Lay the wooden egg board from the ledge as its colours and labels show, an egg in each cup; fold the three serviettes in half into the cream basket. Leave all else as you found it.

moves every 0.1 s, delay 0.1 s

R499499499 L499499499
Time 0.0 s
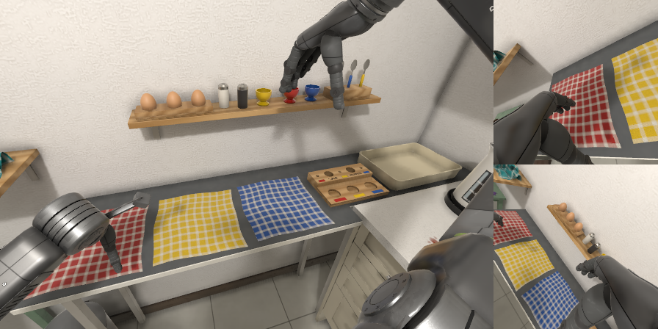C534 R531528347500600500437500577096t515488623i521606624m504606625r487607622l472604602e605526308 L424613326500600500563500423096t515512623i521394624m504394625r487393622l472396602e398584242 E461534

E490501
E465502
E434505
E411506
E409506
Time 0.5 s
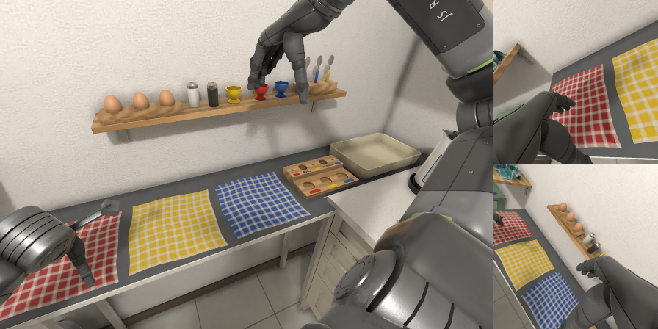C535 R504528351500600500422500562096t515488623i521606624m504606625r487607622l472604602e585526328 L404613307500600500579500438096t515512623i521394624m504394625r487393622l472396602e397584219 E448535

E429505
hold
hold
hold
hold
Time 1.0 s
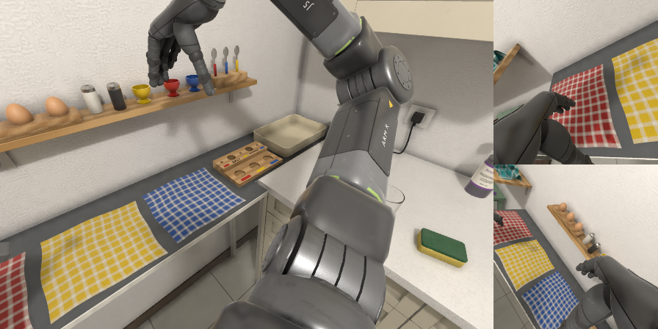C536 R473527347500600500409500541096t515488623i521606624m504606625r487607622l472604602e557526345 L387612281500600500591500459096t515512623i521394624m504394625r487393622l472396602e401584194 E434536

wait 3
E507501
E527503
E557506
E591509
E620512
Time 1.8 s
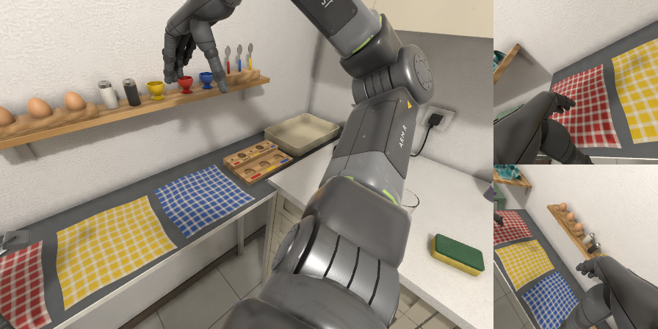C537 R490527350500600500415500553096t515488623i521606624m504606625r487607622l472604602e573525337 L395612296500600500585500447096t515512623i521394624m504394625r487393622l472396602e398583208 E442536

E642515
E652516
E651516
E637514
E613512
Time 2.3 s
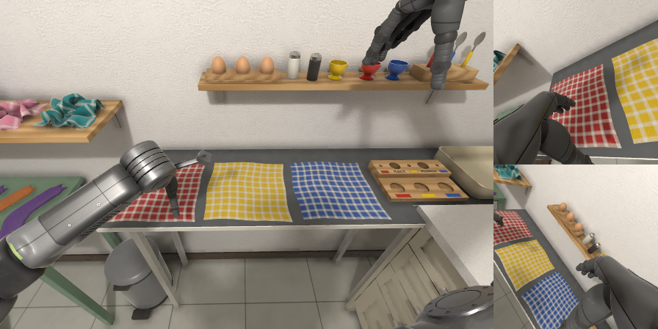C542 R579525326500600500474500597096t515488623i521606624m504606625r487607622l472604602e630523259 L473610351500600500526500403096t515512623i521394624m504394625r487393622l472396602e414581285 E485541

E581509
hold
hold
hold
hold
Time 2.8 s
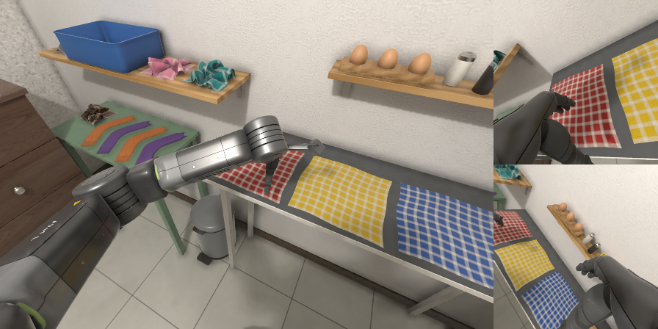C544 R609524294500600500509500600096t515488623i521606624m504606625r487607622l472604602e634522214 L518609354500600500491500400096t515512623i521394624m504394625r487393622l472396602e440580312 E505543

hold
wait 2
R499497499 L499498499
R498492499e499491496 L499492499e507508494
R498483499e497480493 L500483500e513510488
R498475499e496471491 L500476500e516506485
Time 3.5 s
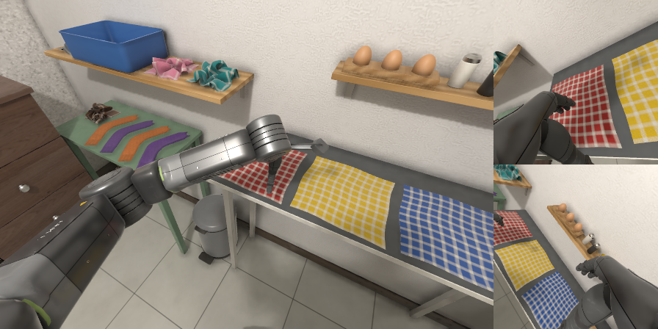C544 R609523294500600500510500600096t515488623i521606624m504606625r487607622l472604602e633521212 L519608354500600500490500400096t515512623i521394624m504394625r487393622l472396602e443585311 E506543

R499473499e496470493 L499474500e516501486
R499475500e497472494 L498476499e516500486
R499480501e499477496 L498481500e516500485
R499488501e500485497 L499489500e515505485
Le512507489
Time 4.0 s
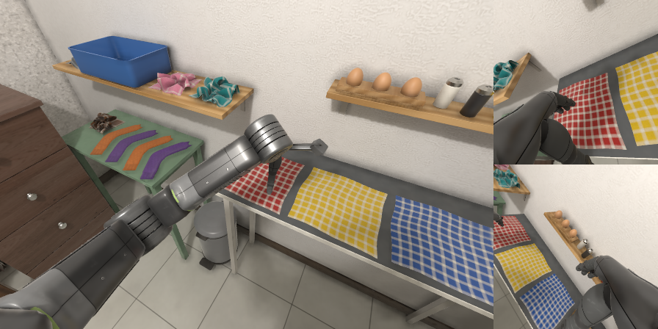C543 R609524296500600500510500600096t515488623i521606624m504606625r487607622l472604602e631519211 L519609356500600500490500400096t515512623i521394624m504394625r487393622l472396602e450597305 E506543

hold
hold
hold
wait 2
Rr500498500
Ri501500500m501500500r500475500l501490505
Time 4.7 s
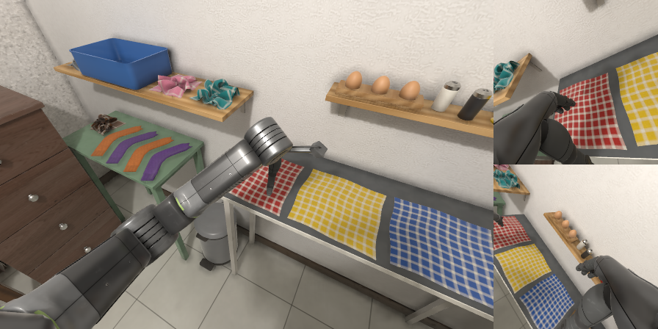C543 R609524296500600500510500600096t515488623i521606624m504606625r487606622l472604602e631519211 L518610356500600500490500400096t515512623i521394624m504394625r487393622l472396602e452599304 E506543

Ri502500500m502500500r501445484l504460505
Ri502500500r502442458l507438483
Rr502465448l506450456
Rr501489468l503478457
Rl500499478
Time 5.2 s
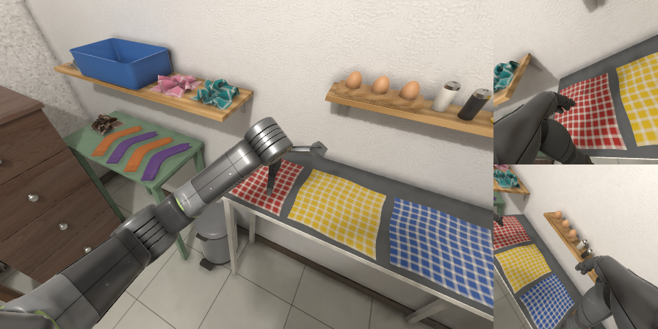C543 R609524296500600500510500600096t515488623i523606624m506606625r490540571l479537568e631519211 L518610356500600500490500400096t515512623i521394624m504394625r487393622l472396602e452599304 E506543

Rr501500498l500501494
Rr501500498l501500498 E498499
Rr500500498l501500498 E481495
Rr500500498 E452488
Rr500500498l500500498 E417480
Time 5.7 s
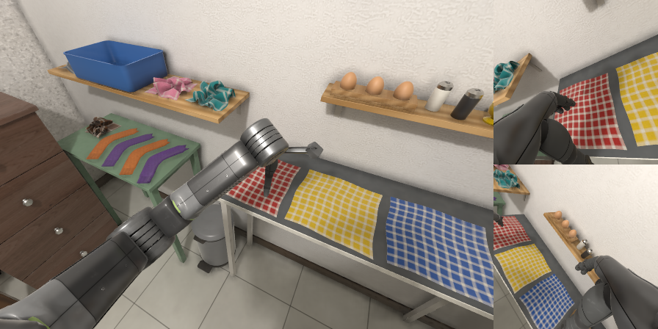C542 R606525299500600500506500600096t515488623i523606624m506606625r490540569l479539561e632519216 L514610356500600500494500400096t515512623i521394624m504394625r487393622l472396602e449599302 E503542

Rr500500498 E386472
Rl500500499 E368468
E364467
E374469
E400475
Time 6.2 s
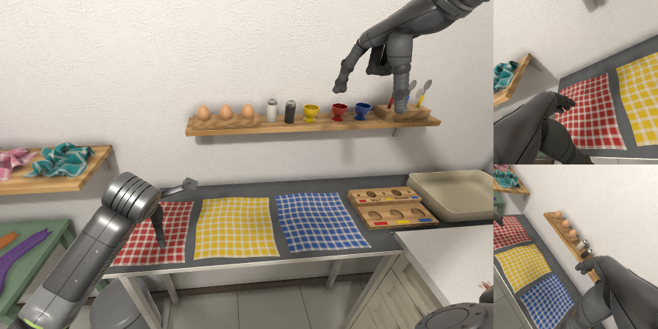C533 R537529347500600500442500581096t515488623i523606624m506606625r490540567l479539560e610523298 L429614332500600500559500419096t515512623i521394624m504394625r487393622l472396602e413603249 E464533

E435484
hold
hold
hold
hold
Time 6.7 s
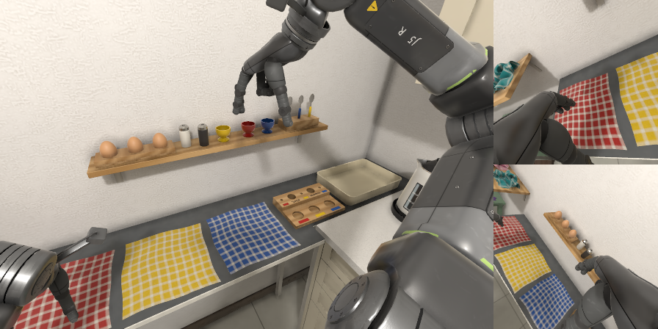C530 R509530351500600500425500566096t515488623i523606624m506606625r490540567l479539560e590525320 L407615313500600500575500434096t515512623i521394624m504394625r487393622l472396602e410604228 E451530

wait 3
R499499498
R497499499498501502500
R494500499496502504500
R491501500493503507500
R488502501491504509500
R485503502487506512500
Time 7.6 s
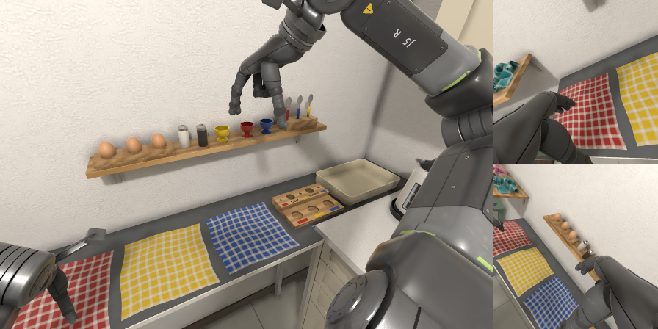C530 R506531351493599493427500568096t515488623i523606624m506606625r490540567l479539560e590526321 L407615313500600500575500434096t515512623i521394624m504394625r487393622l472396602e410604228 E451530

R482503503484508514500
R480502504481509516500e499512507
R478501505478510518500e499513507
R477499506475512519500
R476497508471514521500
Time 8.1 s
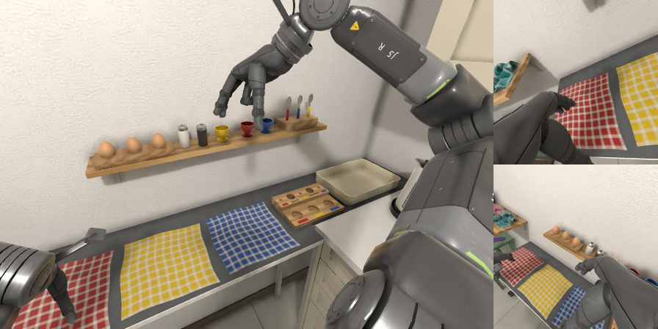C530 R495531353464587466437505578096t515488623i523606624m506606625r490540567l479539560e589531325 L407615313500600500575500434096t515512623i521394624m504394625r487393622l472396602e410604228 E451530

R477495511467516522500
R477492515464517522500
R478489519460517523500
R481486523458518523500
R484484527455518523500
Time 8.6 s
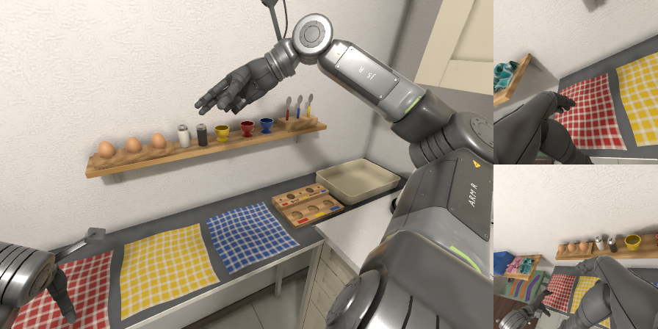C530 R482526359426534442453536581096t515488623i523606624m506606625r490540567l479539560e587541330 L407615313500600500575500434096t515512623i521394624m504394625r487393622l472396602e410604228 E451530

R488482531451519523500
R492481535449518523500e499510503
R496480539447517524500
R501480542446516524500
R505481544444515525500
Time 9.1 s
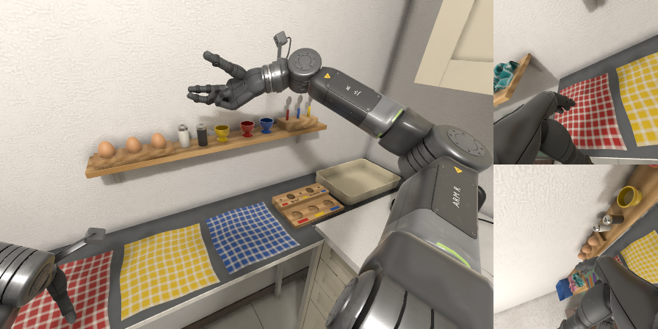C530 R477514379413458473450575544096t515488623i523606624m506606625r490540567l479539560e586545332 L407615313500600500575500434096t515512623i521394624m504394625r487393622l472396602e410604228 E451530

R509482544443514526500
R512485544443512527500
R514488542443511528500
R516493541442510530500
R516499538443510532500
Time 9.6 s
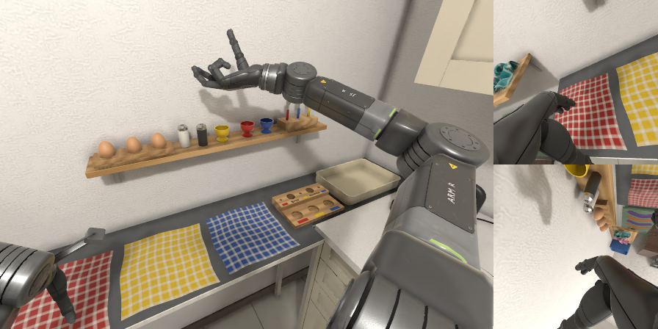C530 R483507402439433542423563490096t515488623i523606624m506606625r490540567l479539560e586543332 L407615312500600500575500434096t515512623i521394624m504394625r487393622l472396602e410604228 E451530

R516506535444509533500
R516512531445509533500
R516517528445510535500
R515522522447511536500e495487500
R513525517451512536500
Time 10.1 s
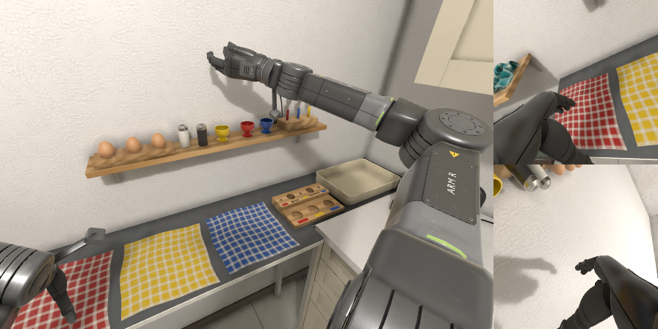C530 R494514424481491598404481480096t515488623i523606624m506606625r490540567l479539560e583536331 L407615312500600500575500434096t515512623i521394624m504394625r487393622l472396602e410604228 E451530

R513526513453514536500
R512527508455515535500e495488499
R512526503458517534500e495486498
R512525499461519533500e496488498
R512524496465520531500e496490499
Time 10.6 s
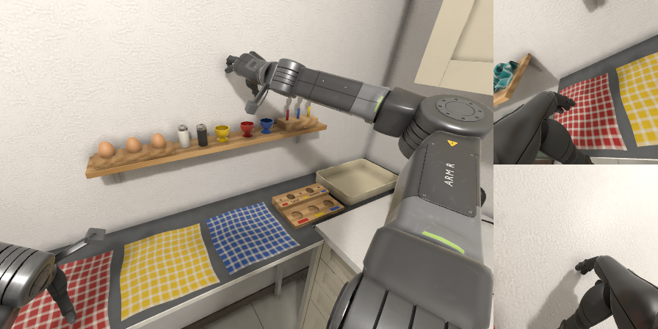C530 R500532429489558580436434539096t515488623i523606624m506606625r490540567l479539560e581530331 L407615312500600500575500434096t515512623i521394624m504394625r487393622l472396602e410604228 E451530

R512521494468521529500e496490498
R512519492470522528500e496490498
R511517489473523525500e496491498
R511514488476523523500e497491498
R511512487479522520500e497492498
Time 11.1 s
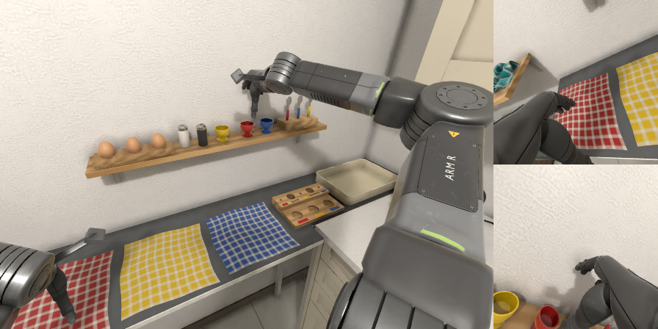C530 R506544425477585547492450586096t515488623i523606624m506606625r490540567l479539560e579526330 L407615312500600500575500434096t515512623i521394624m504394625r487393622l472396602e410604228 E451530

R512510487481522517500e497492498
R511509487483521515500e497493498
R510507487485519513500e498494498
R509506488488517511500e499495498
R508504488490515509500e499495498
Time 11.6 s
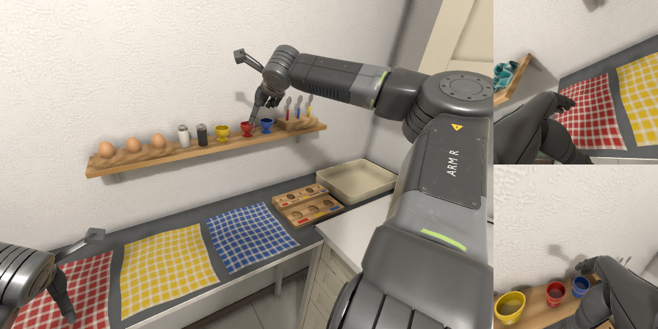C530 R511549419466589531535482592096t515488623i523606624m506606625r490540567l479539560e578522329 L407615312500600500575500434096t515512623i521394624m504394625r487393622l472396602e410604228 E451530

R507504489491513507500
R506503491493511506500
R505501493495509504500
R503500494496506503500
R502499496
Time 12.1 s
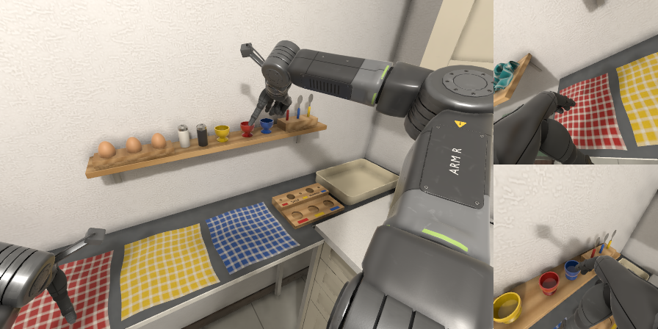C530 R514552415461588527554498584096t515488623i523606624m506606625r490540567l479539560e578521328 L407615313500600500575500434096t515512623i521394624m504394625r487393622l472396602e410604228 E451530

R501499497499501501500
hold
R500499498
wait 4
R500497497
hold
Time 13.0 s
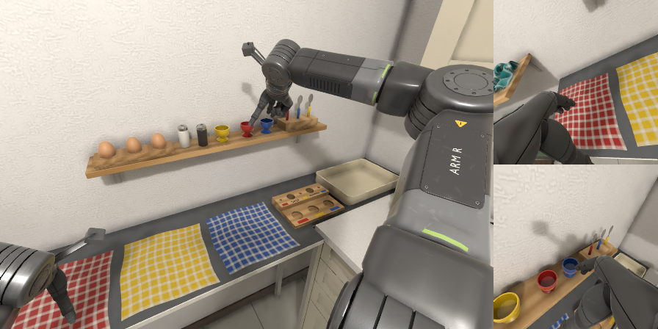C530 R514552414461588526556500583096t515488623i523606624m506606625r490540567l479539560e578521328 L407615313500600500575500434096t515512623i521394624m504394625r487393622l472396602e410604228 E451530

R500497497
hold
hold
R498499501500500499500t500501500i500497501m500499500
R496500505499500497500t500506501i500490501m500493500
R492502510498500496500t500512501i500486501m500488500
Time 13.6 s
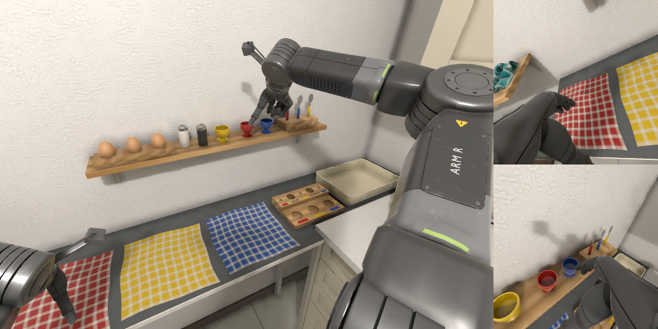C530 R514552414462589526556500583096t515488623i523603625m506606625r490540567l479539560e576520329 L407615313500600500575500434096t515512623i521394624m504394625r487393622l472396602e410604228 E451530

R489503513497500495500t500514501i501488500m500488500
R487504518496500494500t500511500i501496500m500489500
R485504521495500493500t500503500i500497500m500495500
R485505520496500493500t500501500i500499500m500499500
R486504517497500494500t500507500i500495500m500498500r500501498l500501499
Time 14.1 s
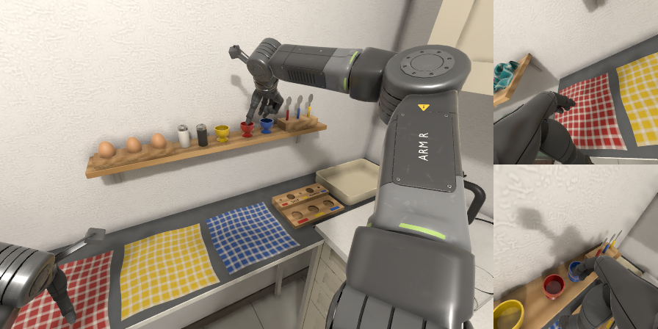C530 R508554423471594519556500583071t515504624i524589626m506590625r490540567l479539560e559514334 L407615313500600500575500434096t515512623i521394624m504394625r487393622l472396602e410604228 E451530

R490503513497500495500t500502500i500499500r500501499l500501500
R492502511498500496500t500506500i500497500m500496500l500500499
R494501508499500497500t500498500i500502500m501500500l500500501
R495500505499500498500
R497499501i500502500
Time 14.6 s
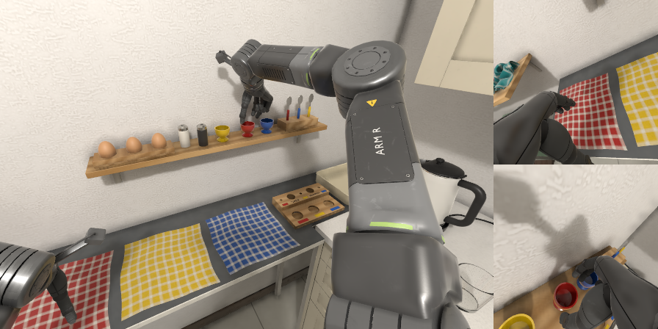C530 R504557430478597515556500583065t515508625i524587626m506587625r490541566l479539560e547515337 L407615312500600500575500434096t515512623i521394624m504394625r487393622l472396602e410604228 E451530

hold
Rt500499500
hold
hold
hold
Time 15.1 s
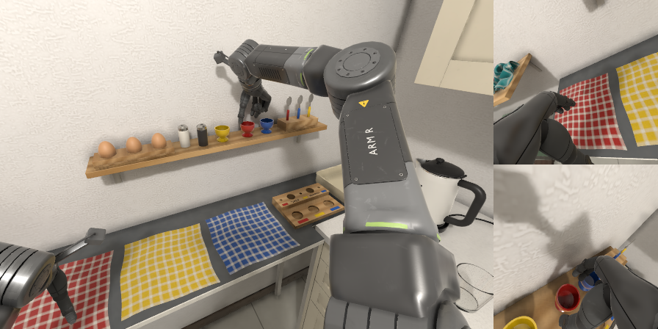C530 R503557430479597514556500583068t515506624i524588626m507588625r490541566l479539560e547515338 L407615312500600500575500434096t515512623i521394624m504394625r487393622l472396602e410604228 E451530

R500502499
R500506499
R501511499
R501514498
R501513498
R500509498
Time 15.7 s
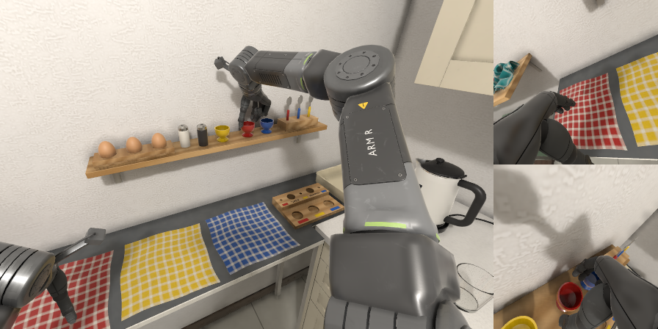C530 R504562430479597514556500583068t515505624i524588626m507588625r490541566l479539560e548516338 L407615312500600500575500434096t515512623i521394624m504394625r487393622l472396602e410604228 E451530

hold
R500501498m499500500
hold
hold
hold
Rt500505500i500496500m500495500
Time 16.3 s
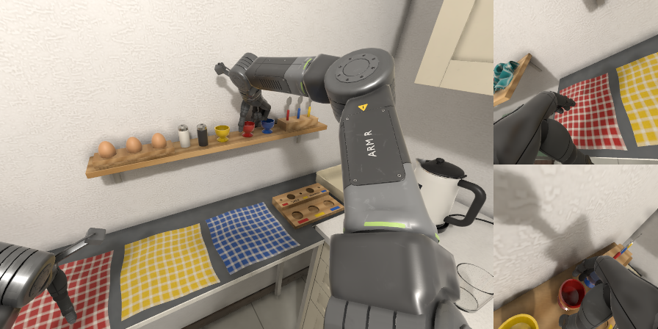C530 R503564431479597514556500583068t515505624i524588626m506588625r490541566l479539560e548517339 L407615312500600500575500434096t515512623i521394624m504394625r487393622l472396602e410604228 E451530

hold
Ri500496500m500495500
Rt500504500i500496500m500495500
Rt500504500i500496500m500495500
Rt500504500i500495500m500495500
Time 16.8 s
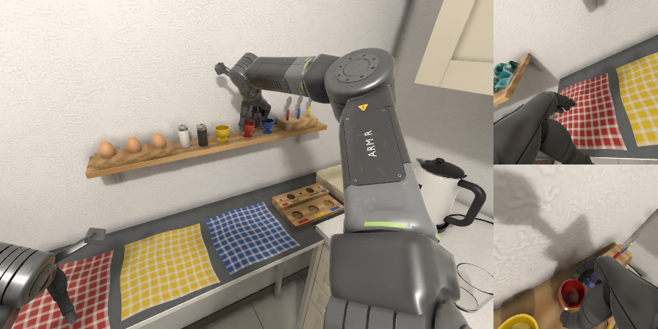C530 R503564431479597514556500583055t515511625i524583626m506581625r490541566l479539560e548517339 L407615312500600500575500434096t515512623i521394624m504394625r487393622l472396602e410604228 E451530

Rt500504500i500495500m500495500
Rt500504500i500495500m500495500
Rt500504500i500494500m500495500
Rt500499500i500494500m500500499
Rt500504499i500499499m500499499l500500499
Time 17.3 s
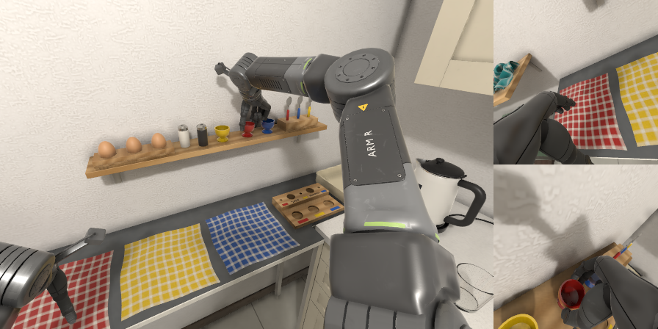C530 R503564431479597514556500583046t515514625i524576626m506575626r490541566l479539560e548517339 L407615312500600500575500434096t515512623i521394624m504394625r487393622l472396602e410604228 E451530

Rt500509499i499498499m500497499r500500498l500500498
Rt501514498i499496499m500494499r500500497l501500497
Rr500500497
Ri499494500m500493499r500500497l501501497
Rr500500497
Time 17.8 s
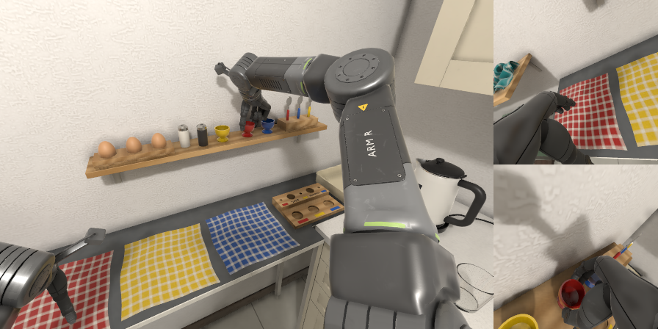C530 R503564431479597514556500583044t515516624i524576625m506575625r490541563l479539557e548517339 L407615312500600500575500434096t515512623i521394624m504394625r487393622l472396602e410604228 E451530

Rr500500497l500500498
Ri500494499r500500497l500500498
hold
Rr500501497l500501498
R500492497
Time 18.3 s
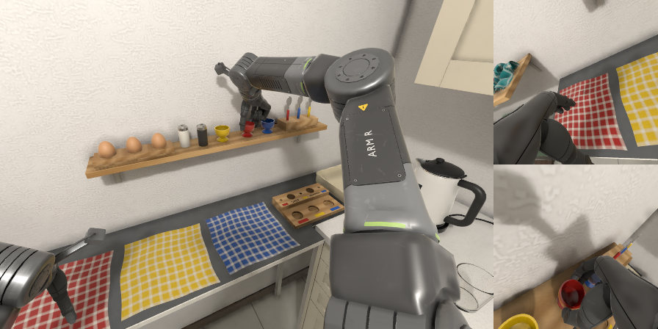C530 R503564431479597514556500583044t515516624i524575626m506575625r490541558l479541553e548517339 L407615312500600500575500434096t515512623i521394624m504394625r487393622l472396602e410604228 E451530

R502486495500501501500
R507484489r499501499l500501498
R515487481
R525494473
R531500467
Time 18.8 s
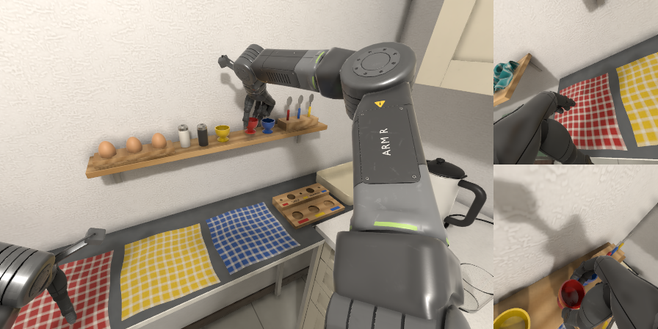C530 R509559424478596515556500583044t515516624i524575626m506575625r490542556l478542551e557514335 L407615312500600500575500434096t515512623i521394624m504394625r487393622l472396602e411604228 E451530

R534506465
R534509466e548515484
R533515470e544521486
R532522474e542529488
R530530480e536534491
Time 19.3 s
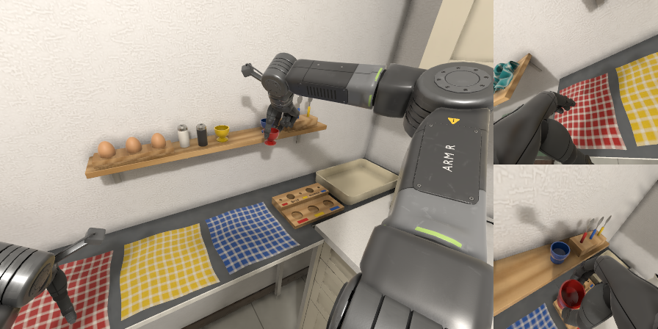C530 R526566409478596515556500583044t515516624i524575626m506575625r490542556l478542551e581524328 L407615313500600500575500434096t515512623i521394624m504394625r487393622l472396602e410604228 E451530

R526537486e529530491
R523540492e520518490
R521541495e514508490
R521541495e510500490
R521541495
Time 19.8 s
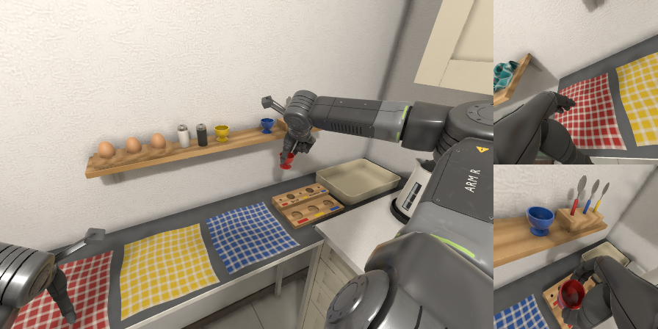C530 R537586405478596515556500583044t515516624i524575626m506575625r490542556l478542551e591532323 L407615312500600500575500434096t515512623i521394624m504394625r487393622l472396602e410604228 E451530

R522542496
R521542497
R520542497
R517542497
R512540498
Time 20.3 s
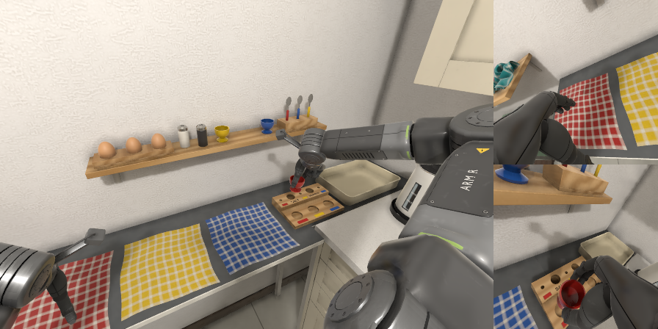C530 R548608404478596515556500583044t515516624i524575626m506575625r490542556l478542551e593532321 L407615313500600500575500434096t515512623i521394624m504394625r487393622l472396602e410604228 E451530

R507536499
R504530499
R501524499
R501518499
R500512499
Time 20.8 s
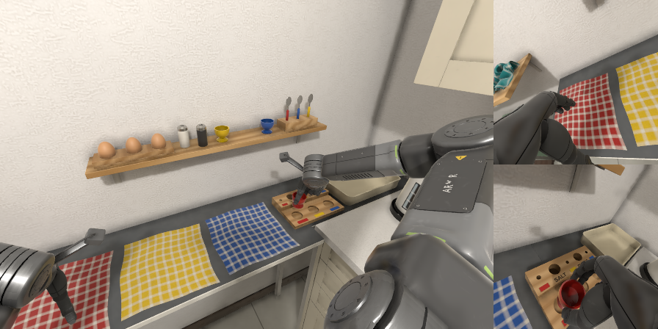C530 R550624404478596514556501583044t515516624i524575626m506575625r490542556l478542551e592538325 L407615312500600500575500434096t515512623i521394624m504394625r487393622l472396602e410604228 E451530

R501505499
R500501499
hold
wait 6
R500502499
R500506500
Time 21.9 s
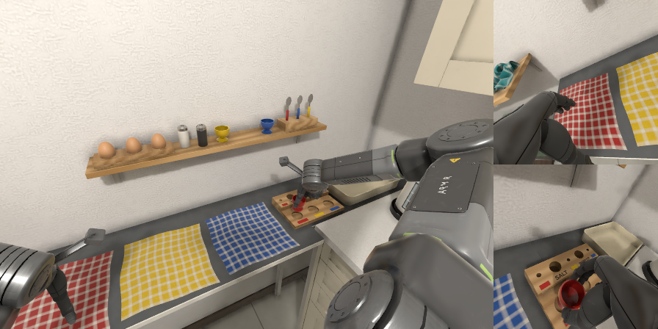C530 R550626405478596515556500583044t515516624i524575626m506575625r490542556l478542551e592540325 L407615312500600500575500434096t515512623i521394624m504394625r487393622l472396602e410604228 E451530

R500512500500499499500t501512499m500493498r500501500
R501514500
R501513500
R500510500
hold
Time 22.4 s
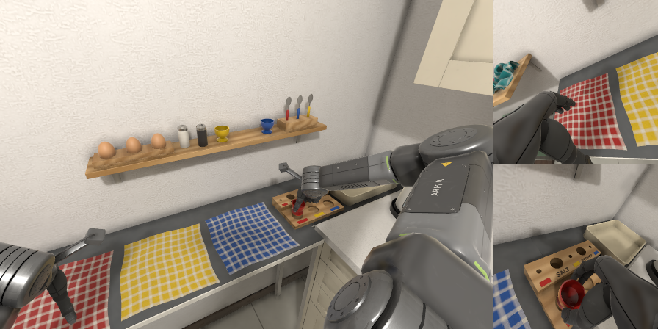C530 R550632405479597514556500583044t515516624i524575626m506574625r490543556l478542551e591543327 L407615312500600500575500434096t515512623i521394624m504394625r487393622l472396602e410604228 E451530

hold
R500498498
hold
hold
R500499499
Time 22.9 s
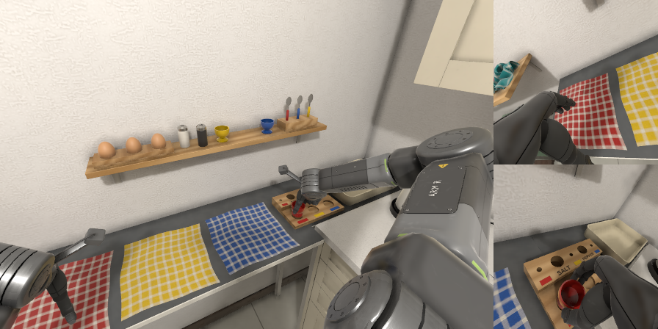C530 R550633405479597514556500583044t515516625i524575626m506574625r490543556l478542551e591544327 L407615312500600500575500434096t515512623i521394624m504394625r487393622l472396602e410604228 E451530

R500501499
R500502499
R500502499
R500501499
R500501498
R500501498
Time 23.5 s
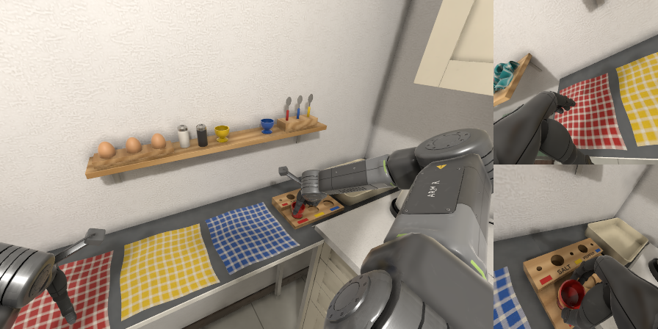C530 R550635405479597514556500583044t515516625i524575626m506574625r490543556l478542551e590545328 L407615312500600500575500434096t515512623i521394624m504394625r487393622l472396602e410604228 E451530

R500502498
R500502499
R500502499
R500501499
R500501499
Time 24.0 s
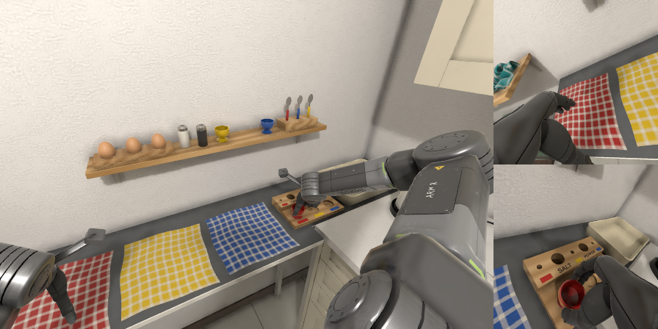C530 R551636405479597514556500583044t515516625i524575626m506574625r490543556l478542551e590545328 L407615312500600500575500434096t515512623i521394624m504394625r487393622l472396602e410604228 E451530

R500501499
hold
hold
hold
Rt501506500i499497500m500496499
Rt499500500i500499500m500499500
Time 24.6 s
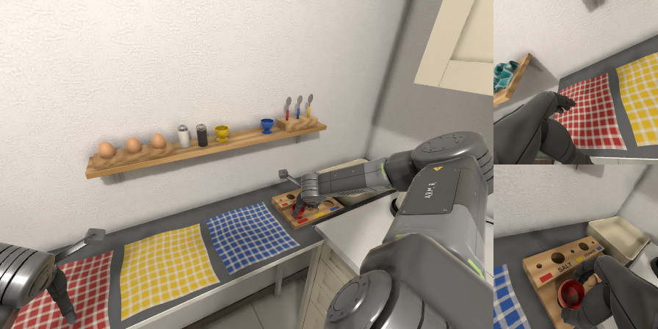C530 R551637405479597514556500583044t515516625i524575626m506574625r490543556l478542551e590546328 L407615312500600500575500434096t515512623i521394624m504394625r487393622l472396602e410604228 E451530

Rt500499500i500501500m500501500
Rt500499500i500502500m500502500
Rt500499500i500503500m500503500
Rt500498500i500503500m500503500
Rt500493500i500508500m500509500r500499502l500499503
Rt500495500r500498506
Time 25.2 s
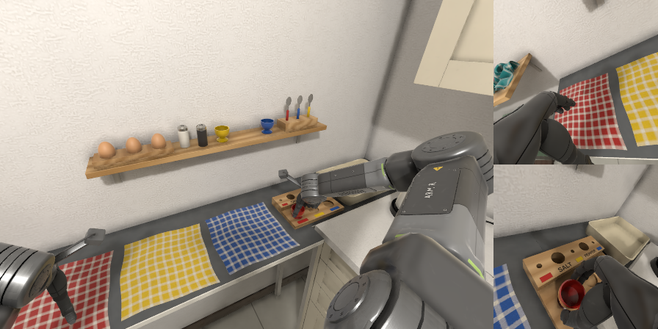C530 R551637405479597514556500583055t515511625i524581626m506580625r490542557l478542551e590546328 L407615312500600500575500434096t515512623i521394624m504394625r487393622l472396602e410604228 E451530

Rm500505500r500499505l501498506
Rl500499503
Rr500500502
Rr500500502l500500502
Rr500500502
Rr500500502
Rt500501500r500500502l501500501
R499497498t500499500i500502500m500502500l501500501
